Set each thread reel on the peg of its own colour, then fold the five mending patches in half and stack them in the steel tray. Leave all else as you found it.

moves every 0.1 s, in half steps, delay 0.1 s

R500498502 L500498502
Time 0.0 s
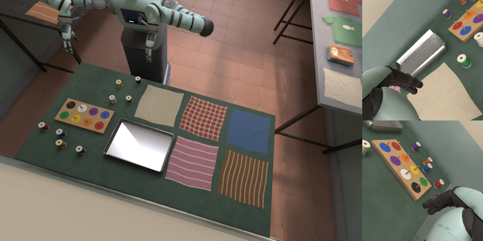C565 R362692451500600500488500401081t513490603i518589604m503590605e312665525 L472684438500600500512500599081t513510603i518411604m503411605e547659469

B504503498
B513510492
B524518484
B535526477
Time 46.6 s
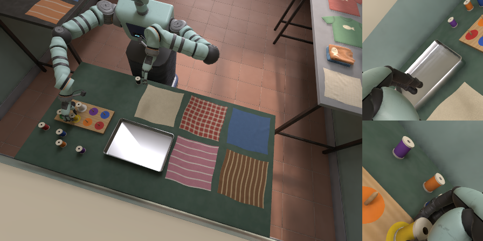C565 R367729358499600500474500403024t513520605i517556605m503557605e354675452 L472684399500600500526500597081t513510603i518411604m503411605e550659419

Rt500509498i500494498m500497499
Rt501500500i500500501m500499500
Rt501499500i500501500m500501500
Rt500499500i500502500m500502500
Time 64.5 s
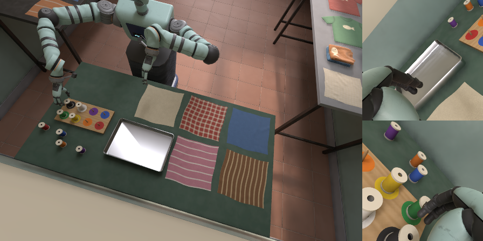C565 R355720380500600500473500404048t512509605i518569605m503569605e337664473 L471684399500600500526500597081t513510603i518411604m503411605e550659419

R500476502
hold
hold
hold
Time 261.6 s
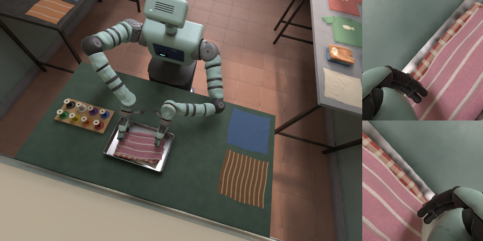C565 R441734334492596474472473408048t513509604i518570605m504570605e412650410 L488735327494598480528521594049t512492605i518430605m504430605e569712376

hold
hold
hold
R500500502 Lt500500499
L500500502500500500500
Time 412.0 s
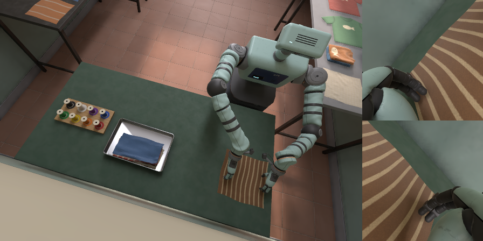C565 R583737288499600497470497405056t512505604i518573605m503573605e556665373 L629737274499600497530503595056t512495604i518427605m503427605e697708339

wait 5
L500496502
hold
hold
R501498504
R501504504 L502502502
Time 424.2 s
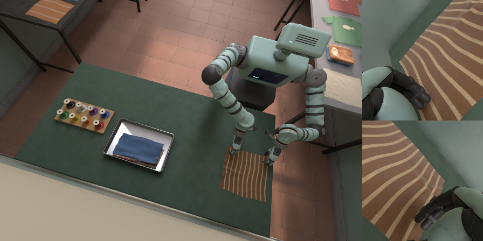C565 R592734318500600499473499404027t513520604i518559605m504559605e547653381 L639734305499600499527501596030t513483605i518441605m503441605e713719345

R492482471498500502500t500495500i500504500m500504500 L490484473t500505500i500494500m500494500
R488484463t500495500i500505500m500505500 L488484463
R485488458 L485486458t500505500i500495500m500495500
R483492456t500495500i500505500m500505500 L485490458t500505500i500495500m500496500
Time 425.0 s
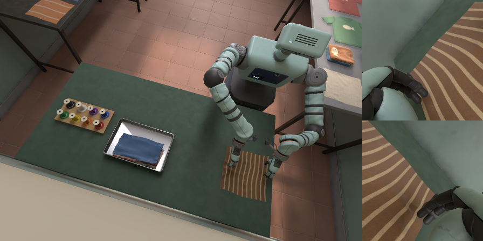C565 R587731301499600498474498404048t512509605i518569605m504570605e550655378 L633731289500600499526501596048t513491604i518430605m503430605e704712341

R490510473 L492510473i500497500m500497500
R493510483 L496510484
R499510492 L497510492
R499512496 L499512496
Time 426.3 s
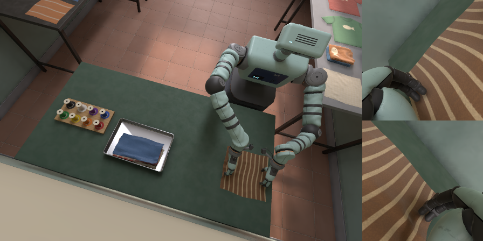C565 R584738294499600498474497404057t512505605i518574605m503574605e553662374 L631738281499600498526502596057t513496604i518426605m503426605e700713341

R503506506
R503504504 L501498504
R500506502 L500500502
R500506502t502498500
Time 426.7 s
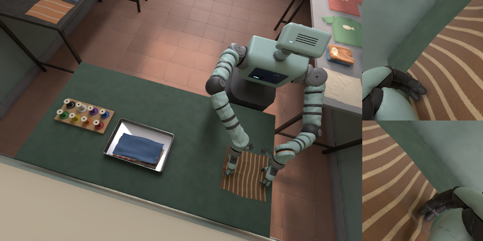C565 R585739294499600499474499403056t511506604i518574605m503574605e554663374 L631739282500600499526501596057t513496604i518426605m503426605e701713341

L500500502
R500504502t502497500 L500502502
Rt503497500
Rt502500500i500498500m500498500 Lt500499500i500501500
Lt500493500i500505500m500502500
Lt501487500i500508500m500504500
Rt503500501m500497500 L500504500t501484499i500510500m500506500
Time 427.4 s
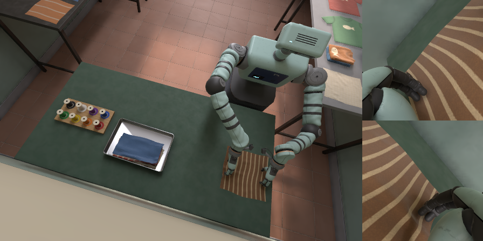C565 R585739294499600499474499403055t511506604i518573605m503574605e554663374 L631739282500600499526501596054t512494604i518430605m503426605e701713341

Rt502502501i500498500 L500502500t501482499i500509500m500507500
Rt502506500i500496500m500498500 Lt501481498i500508499m500507499
Rt502516499i499490500m500496500 Lt501487498m500507499
Rt503526496i499484499m500493499 Lt501492499m500506500
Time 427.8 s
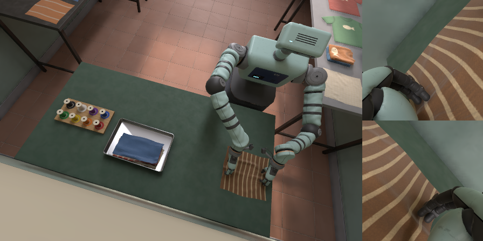C565 R585739294499600499474499403051t511507604i518570605m503572605e554663374 L631739282500600499526501596034t513483604i518440605m503433605e700713341

Rt503531493i499483497m500490498 Lt501496499i500501500
Rt503524494m500490498 Lt501500500i500499500m500500501
Rt501509498m500493499 Lt500505501i500494501m500497500
Rt500497502i501499500m500495500 Lt500508501i500491501m500494501
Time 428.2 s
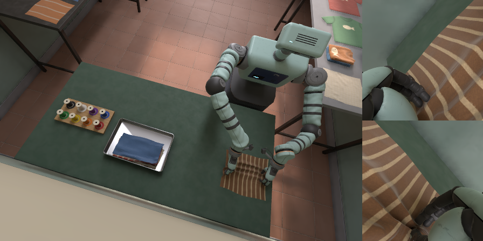C565 R585739294499600499474498403011t514535599i517553603m503563604e554664374 L631739281500600499526501596031t513482604i518440604m503437605e700713341

Rt499493503i501501501m500496501 Lt500509501
R501502504t499493503i501502502 Lt500510500i500494500m500495500
R501504504t499494502i500502501 Lt500510500m500495500
Ri500502501 Lt500510500i500499500
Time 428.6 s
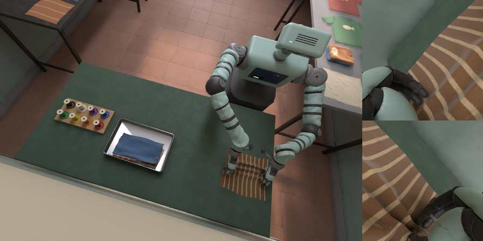C565 R585739294499600498474498404016t513529602i518553604m503561604e554663374 L631739281500600499526501596041t513486604i518431605m503432605e700713341

Lt500507500i500502500m501499500
Rt500493502i500504501m500499501 Lt500506501m501500501
Rt500488502i500509501m500503501 L500504502t500497500i500503500
R499504504t500484502i500513501m500505501 Lt500488499i500506499m500503499
Rt500484501i500511500m500505500 Lt501482497i500510499m500505499
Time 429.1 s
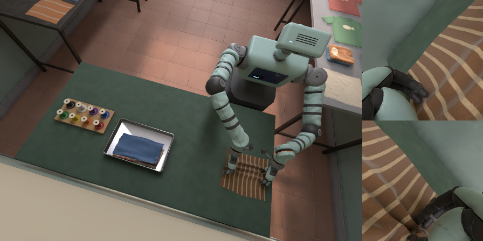C565 R585739294499600498474498404019t513527603i518556605m503562605e554663374 L631739281499600499526501596044t513488604i518433605m504431605e700713341

Rt499484501i500509500m500505500 L500502502m500506499
Rt499484501m500504500 Lt501489499i500503500
Rt499484501i500501501 L502502500t500497500i500501500m500503500
Rt499483501m500503501 Lt499502501
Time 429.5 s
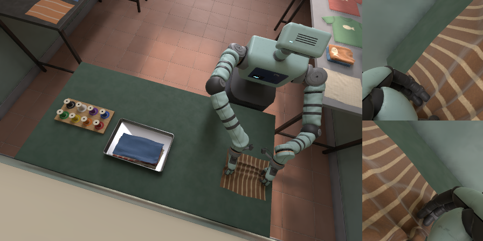C565 R585739294499600498474498403035t513520603i518568605m503566605e554663374 L631739281500600499526501596022t514473602i518441604m504436604e700713341

Rt499482500 Lt499503501i500499501m500502501
Rt500492501i500498500m500498500 L500504502t499503501
Rt500503500i500497499m500498499 Lt499505501i500498500m500501500
Rt501518497i500489498m500494498 Lt499509501i500495500m500499500
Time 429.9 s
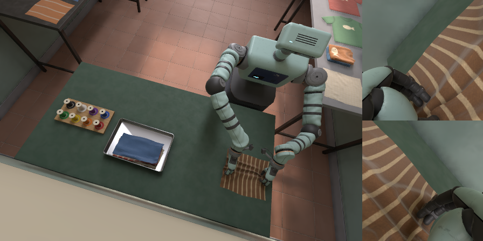C565 R585739294499600498474498404043t513512604i518568606m503568605e554663374 L631739281499600498526502596023t513474603i518442605m504437605e701713341

Rt503531491i500482496m500491498 L502504502t499511501i500494500m500498500
R498504500t503534489i499481495m500490498 Lt499512502i500495501
Rt502520494i499490498 Lt500512502m500499501
Rt500500502i500498501m500496501 Lt500513501i500497501
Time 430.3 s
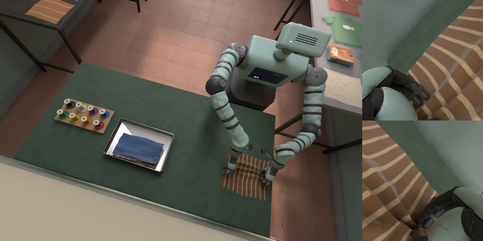C565 R585740294499600499474499403005t514538598i517551602m503559603e554664374 L631739281499600499526501596029t513478603i518437605m504436605e700713341

R501502504t499495503i500500501 Lt500514501i500496501
Rt499494504 L501504504t499513501m499499501
Rt499494503i500501501m500499501 Lt499511500i500497500
Rt500495502i501502501 Lt500504501i500501500
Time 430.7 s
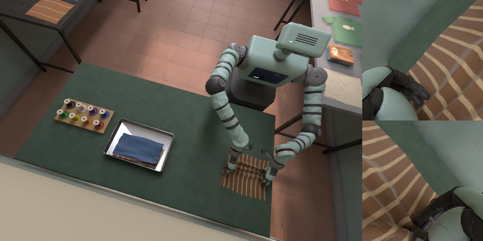C565 R585739294499600498474498404005t514536601i517551603m503556604e554664374 L631739281499600499526501596037t513485604i518435606m504435605e700713341

Rt500492502i501505501m500501501 Lt500494499i500506499m500502499
R500504502t499486503i501509502m500505501 Lt501483498i500512498m500505499
R500502502t499483502i500511501m500507501 L502504502t502474494i500516496m501509498
Rt499483502i500510501m500507501
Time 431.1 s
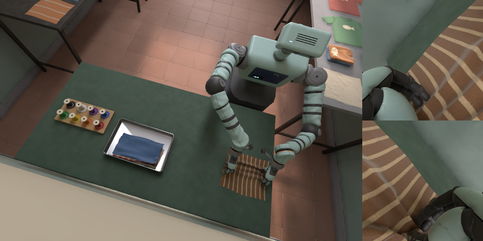C565 R585739294499600498474498404011t513531602i518553604m503556604e554664374 L631739282500600499526501596034t512485604i518441605m503437605e700713341

Rt500484502i500508501m500505501 Lt501487497i500506499m500505499
Rt500484502i500506501m500504501 Lt500501501i500500501
Rt500484502i500505501m500504501 L501502504t499506503i500498502m500502501
Rt500484501 Lt499506502
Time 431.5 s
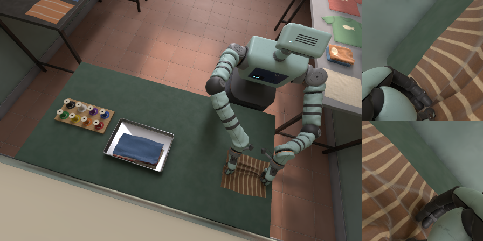C565 R585739294499600498474498404028t513522604i518562605m503562605e554663374 L631739281499600499526501596005t514465601i518451603m504444604e700713341

R501504504t500485500 Lt499505502i500498501
Rt500493501i500497500m500498500 Lm500502501
Rt500505500i500496499m500498499 Lt500505501i500496501m500501501
Rt501520496i500488497m500494498 Lt500509501i500493501m500498500
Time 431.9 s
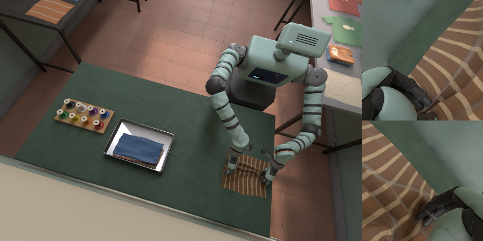C565 R585739294499600499474498404037t513515604i518565606m503564606e554663374 L631739281499600498526502596011t513470603i518450604m504444604e700713341

R498504502t503532490i499481495m500490497 Lt500511502i500491501m500496501
Rt504533487i499482494m500490497 Lt500510502i500492501m500496501
Rt502516494i500490498m500493499 Lt500511502i500492501m500496501
R500500502t500501501i500497500m500497500 L502504502t500512502i500492501m500495501
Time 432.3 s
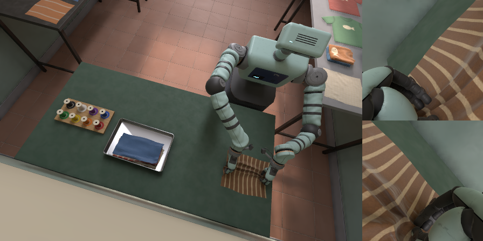C565 R585740294499600499474498404001t514539598i517550602m503555603e554664374 L631739281499600499526502596019t513474603i517444605m503442605e700713341

R500502502t500497503i500499501m500500501 Lt500513501
R500504502t499496503i500500501m500500501 L502504502t500513501i500495501m500496501
Rt500495503i500501501 Lt499513501
Rt500496502m500500501 Lt499505501i500501500m500501500
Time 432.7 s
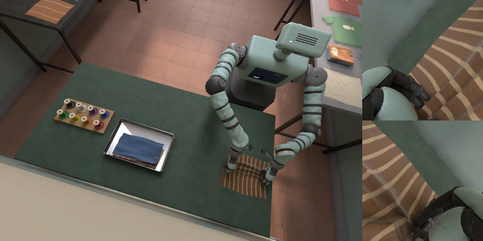C565 R585739294499600498474498404002t513536601i517550603m503553603e554664374 L631739281499600499526501596028t513480604i517438605m504439605e700713341

Rt500494501i501503501m500501501 L500504502t500492499i500505499m500503499
Rt499489502i501507501m500504501 Lt501481495i500512497m500506498
Rt499486503i501509502m500506502 L502504502t503471490i500518495m500509497
Rt499486503i500509502 Lt503475491
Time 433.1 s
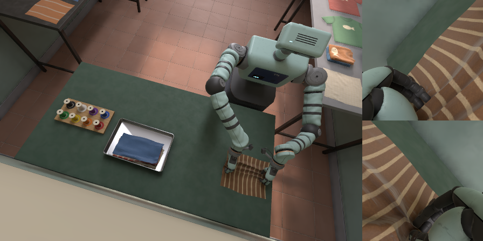C565 R585739294499600498474498404007t513533602i517551604m503553604e554664374 L631739282500600499526501596023t513478604i517444604m504442604e700713341

Rt500485503i500508502m500506502 Lt501492498i500505499m500504500
Rt500485502i500508501m500506501 Lt500500501i499503500m500501501
R501504504t500484502i500507501m500506501 L500502502t499503502i499501500m500500501
Rt500484501i500506501 L500504502t499504503m500500501
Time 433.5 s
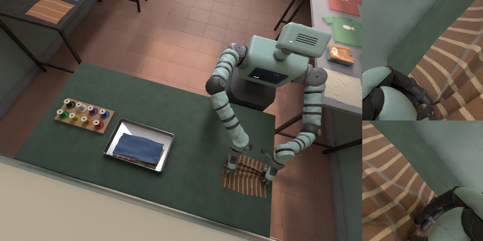C565 R585739294499600498474498404018t513527604i518557605m503557605e554663374 L631739282499600499526501596002t514463600i518449604m504447603e701713341

Rt500485501 Lt499505503i500499501
Rt500494501i500499500m500499500 L502504502t500504502
Rt500504500i500497500 Lt500505501i500498501m500499501
Rt502520495i500488497m500494498 Lt500509502i500496501m500497501
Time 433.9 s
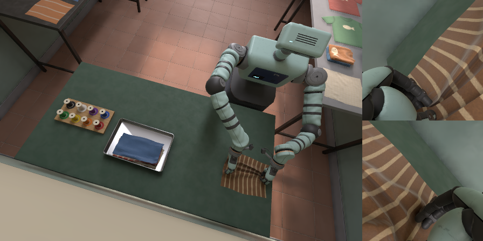C565 R585739294499600498474498404028t513520604i517560605m503560605e554663374 L631739282499600499526502596006t513467603i517450604m503448604e701714341

Rt503532487i500479492m500489496 Lt500511502i500494501m500496501
R498504500t504534485i499478492m500489496 Lt500510502m500496501
Rt499486504i500508503m500503502 Lt499512502i501493501m500495501
R500500502t499480506i500510504 Lt499513502i501493502
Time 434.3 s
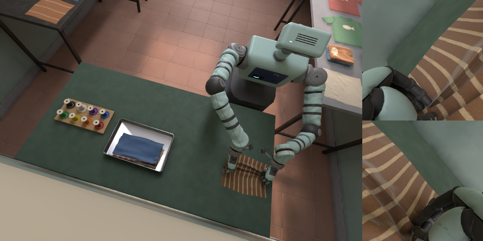C565 R585740294499600499474498404000t514538599i518549602m503550602e554664374 L631739281499600499526501596010t513470603i517448604m504446604e701714341

R500498502t500477506i501511503 L500498502500500500500t499514502i501493502m500495502
Rt500486503i501512503 Lt499513502i500494502
Lt500510501i500495501m500499501
Rt500491501 Lt500507501
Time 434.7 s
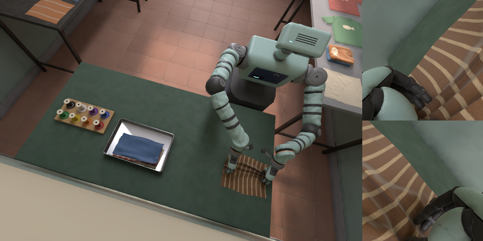C565 R585739294499600498474498404020t513524604i518557606m503557605e554663374 L631739281499600499526502596024t512479604i518443606m504442606e701713341

Rt500491501 Li500497500
Ri500505500 Lt500503501i500499500m500501500
hold
Ri500504500 Lt500501500i500502499
